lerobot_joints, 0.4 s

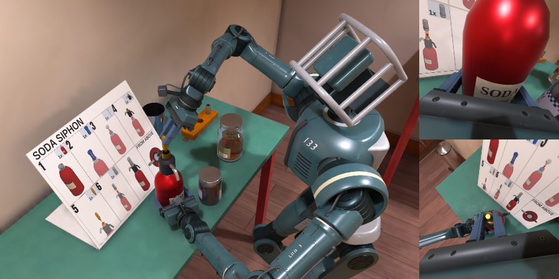R joints 120 27 -97 99 90 -70 -128, 523 -33 1142, 53 22 -82, 39 -92 1, 17. L joints 58 33 -88 90 -139 -6 21, 531 -41 880, 45 -88 -17, -89 -46 0, 93. Torso joints 370. Base. Camera 425 846 1914, -3 -75 -66, -100 4 0
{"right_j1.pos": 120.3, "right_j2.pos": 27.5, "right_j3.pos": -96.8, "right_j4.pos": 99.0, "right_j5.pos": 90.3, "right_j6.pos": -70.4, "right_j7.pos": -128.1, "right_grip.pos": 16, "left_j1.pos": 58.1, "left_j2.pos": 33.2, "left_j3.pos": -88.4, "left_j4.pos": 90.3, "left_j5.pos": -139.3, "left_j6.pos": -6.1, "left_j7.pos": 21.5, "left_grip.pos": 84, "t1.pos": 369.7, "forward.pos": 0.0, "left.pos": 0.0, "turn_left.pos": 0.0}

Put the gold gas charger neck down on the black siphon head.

{"right_j1.pos": 120.2, "right_j2.pos": 27.7, "right_j3.pos": -98.7, "right_j4.pos": 100.2, "right_j5.pos": 89.5, "right_j6.pos": -68.5, "right_j7.pos": -126.9, "right_grip.pos": 8, "left_j1.pos": 58.4, "left_j2.pos": 33.2, "left_j3.pos": -88.7, "left_j4.pos": 90.4, "left_j5.pos": -139.2, "left_j6.pos": -5.8, "left_j7.pos": 21.7, "left_grip.pos": 69, "t1.pos": 369.7, "forward.pos": -0.1, "left.pos": -0.1, "turn_left.pos": 0.0}
